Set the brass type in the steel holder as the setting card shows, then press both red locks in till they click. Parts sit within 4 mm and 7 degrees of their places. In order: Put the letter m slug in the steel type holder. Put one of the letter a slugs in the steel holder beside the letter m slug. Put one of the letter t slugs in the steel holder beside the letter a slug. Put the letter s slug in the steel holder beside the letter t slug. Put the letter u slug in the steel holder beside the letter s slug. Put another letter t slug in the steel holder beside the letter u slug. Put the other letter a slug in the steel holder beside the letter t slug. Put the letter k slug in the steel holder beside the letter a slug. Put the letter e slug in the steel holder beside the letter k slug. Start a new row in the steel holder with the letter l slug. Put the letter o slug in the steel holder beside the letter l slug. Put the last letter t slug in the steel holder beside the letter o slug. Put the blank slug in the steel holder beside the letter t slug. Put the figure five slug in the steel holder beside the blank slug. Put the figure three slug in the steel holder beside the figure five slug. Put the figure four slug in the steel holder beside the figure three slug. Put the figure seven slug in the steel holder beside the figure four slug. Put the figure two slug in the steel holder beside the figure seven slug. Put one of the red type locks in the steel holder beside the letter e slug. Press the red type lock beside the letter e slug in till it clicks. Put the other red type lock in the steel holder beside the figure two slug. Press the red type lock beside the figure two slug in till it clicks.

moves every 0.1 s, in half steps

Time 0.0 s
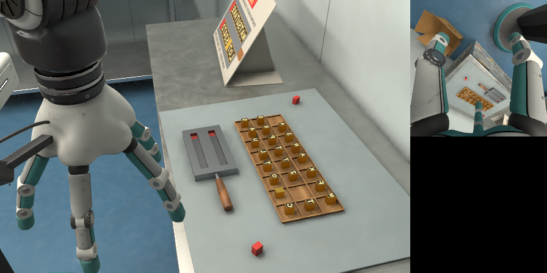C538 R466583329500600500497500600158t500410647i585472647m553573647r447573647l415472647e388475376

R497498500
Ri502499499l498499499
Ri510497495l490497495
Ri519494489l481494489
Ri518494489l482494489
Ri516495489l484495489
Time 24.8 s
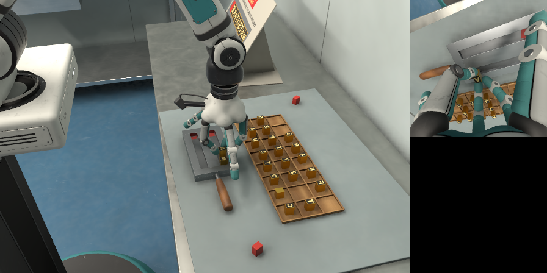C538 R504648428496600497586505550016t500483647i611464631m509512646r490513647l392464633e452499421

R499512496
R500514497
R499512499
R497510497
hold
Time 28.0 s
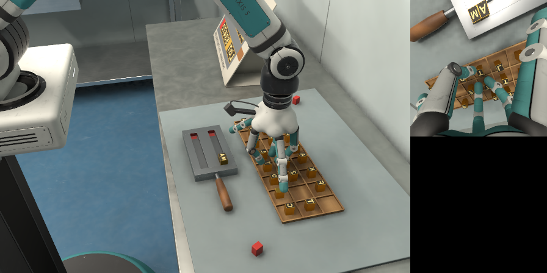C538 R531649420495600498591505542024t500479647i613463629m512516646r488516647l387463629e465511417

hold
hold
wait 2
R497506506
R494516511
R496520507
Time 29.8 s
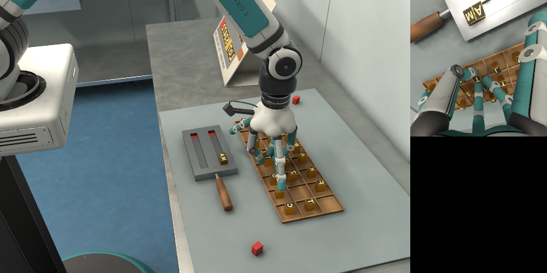C538 R530648422496600498591505542016t500483647i610465632m509512646r491513647l392465633e465511418

R476438507
R448458516500496500500
R421484527500492500500
R406496531500492500500
R404498532500492500500
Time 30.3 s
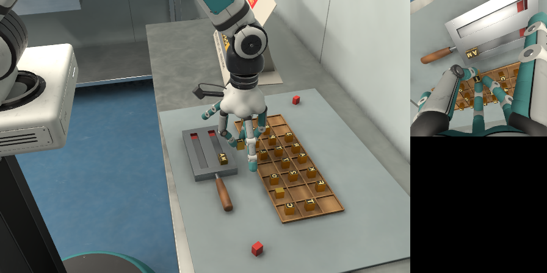C538 R512641429497600498588504546016t500483647i610465632m509512646r491513647l392465632e453499421

R423506525500494500500
R448516516501496501500
R476520507
R493518502
hold
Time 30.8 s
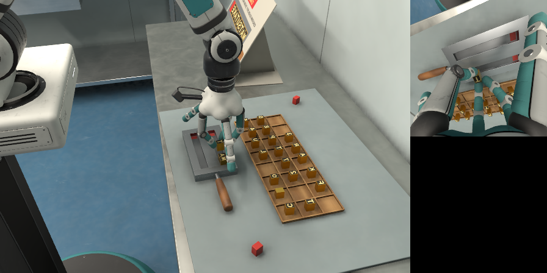C538 R503645433496600498587504549016t500483647i610465632m509512646r491513647l392465632e450497423

R497500497500498500500
R499498496
hold
hold
hold
R501498499500504500500
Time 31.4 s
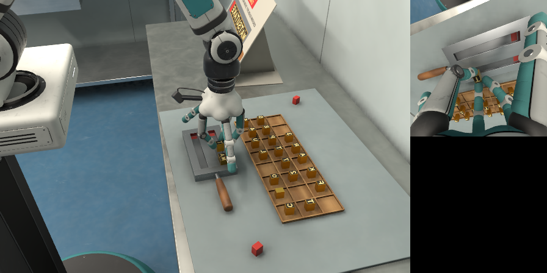C538 R503645432496600498587504549016t500483647i610465632m509512646r491513647l392465632e450498423

R501500499
R500506497500502500500
R500510497
R500510494
R498512493
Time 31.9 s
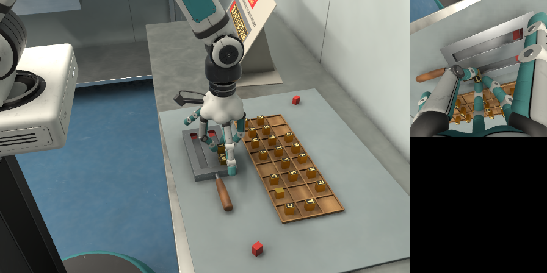C538 R503648432496600498588505548016t500483647i610465632m509512646r491513647l392465632e452499423

R498514493
R499514496
R499512499
R499508499
R499504499
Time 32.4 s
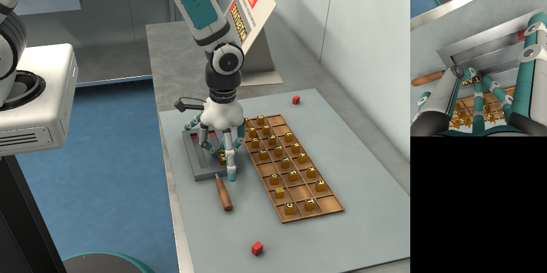C538 R503652431496600498588505548016t500483647i610465632m509512646r491513647l392465632e455501423

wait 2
Rr500499500
R499498499t500501500r501500500
Rt500499500m500501500r500501500
R500498497m501501500r499501500
Rt500498500m501502500
